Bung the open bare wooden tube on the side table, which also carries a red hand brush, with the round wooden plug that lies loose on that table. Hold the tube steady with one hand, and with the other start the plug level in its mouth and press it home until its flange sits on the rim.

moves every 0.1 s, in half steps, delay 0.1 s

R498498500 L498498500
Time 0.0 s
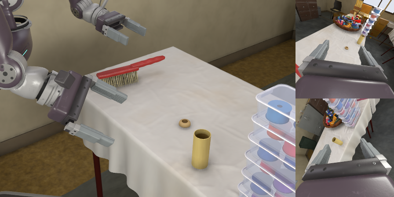C532 R485608404585553505478543412094e409516418 L490613529581526447446495416094e418536547

R505504505498496499500 L504506493502502501500
R516512515495490497500 L516518482505504505500e521502495
R530524524491484496500 L531532466509506510500
R543532533486478493500 L544544453513508513500
R550538539484472492500 L553552444516510517500
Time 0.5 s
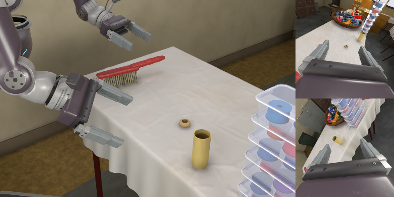C532 R490612408585552510487538409094e413519417 L495619524577532446444496417094e422537546

R553542543484470492500 L556556440519510518500
R556544544484468492500 L555560438519510518500
R556544544483468490486 L555558438519510518460
R554542545483468490500 L555558438519510520460
R554542547481468490500 L556560440519510520465
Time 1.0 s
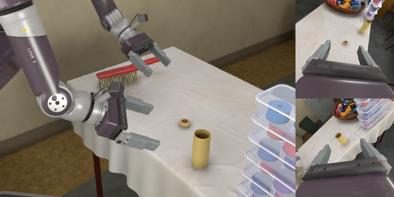C532 R505624419584548526516524404094e427532416 L510634508565553446436499423070e435543537

R554544547481468490500 L554562440519512518500
R554546545481468490500 L552562442519512518500
R551540541484470492500 L547560446516510517500
R546536536486474493500 L542556453516508515500
R536528531488478493500 L532546464513506511500
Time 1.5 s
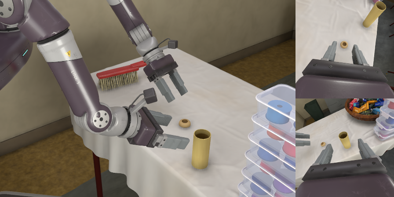C532 R519635431578547541543507410080e439547417 L524651493549571450429500430050e451554527

R524520523490484494500 L523534474510504508500
R513510513495492497500 L511518485505502505500
R503502505498496499500
L498498500
hold
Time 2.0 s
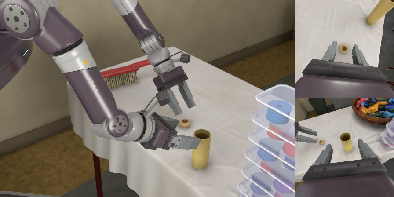C532 R524640435575547546552500415080e443554418 L528658488544577453427500432050e458560522

hold
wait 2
L496496501
R496496501
hold
hold
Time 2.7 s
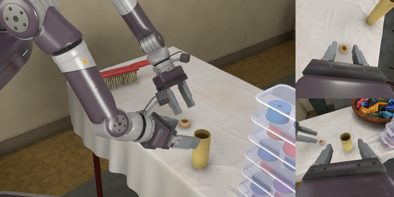C532 R524639435575547546552500415080e443554418 L528658488544577453427500432050e458560522

L500502500
L503516495
L505530488
L507534488
L506532492
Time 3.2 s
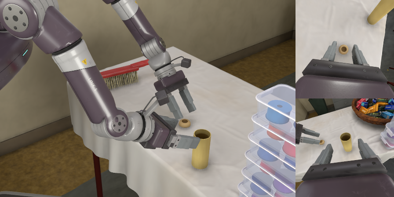C532 R524639435575547546552500415080e443554418 L529662486544577453427500432050e459563521

L501524496
L498516499
L498508500
L498502500500500500500
hold
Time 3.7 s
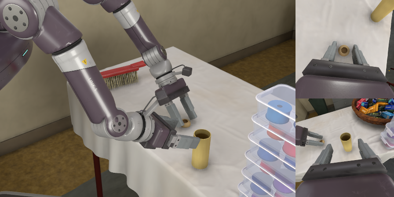C532 R524639435575547546552500415080e443554418 L530668485544577453427500432050e460570520

hold
L498498500500500500484
hold
hold
hold
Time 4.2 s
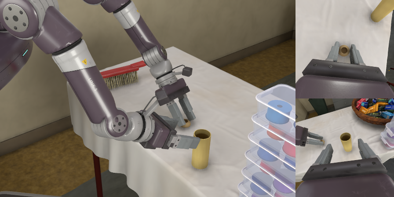C532 R524639435575547546552500415080e443554418 L530668485543577453427500432036e460570520

R500500502 L498494500
R508514506 L498482500
R517530510 L498466499
R526548514 L498448490500504500500
R533558517 L497434478500506500500
R537560518 L498430457500508500500
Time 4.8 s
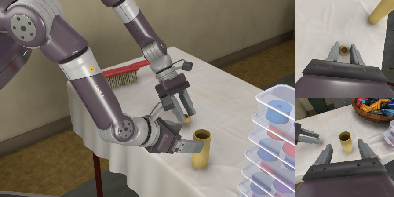C532 R528646437575547546553500415080e446561419 L530661485543577453426500433036e460564520

R538558520 L495434437500510500500
R533548519 L496444423500510500500
R529536518 L497454417500510500500
R522524513 L495462417498510500500
R515516511500502498465 L494466423498510500500
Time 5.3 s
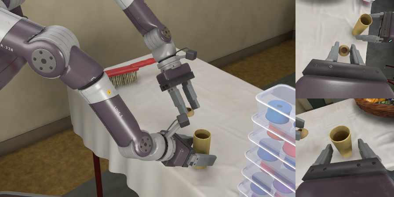C532 R537660441575547547553500415080e451578423 L530646468540577450421500439036e458553511

R508506506 L496470433500508500500
L497474445500506500500
R498498500 L497480460
L497486470498504500500
L499492486
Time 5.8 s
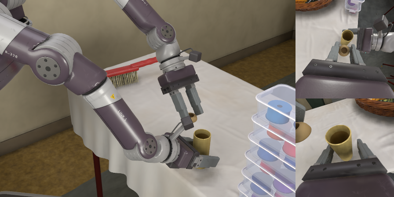C532 R540662443576547546552500415059e451582424 L530639451536577447417500444036e457552503

hold
hold
hold
hold
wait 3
L509498479
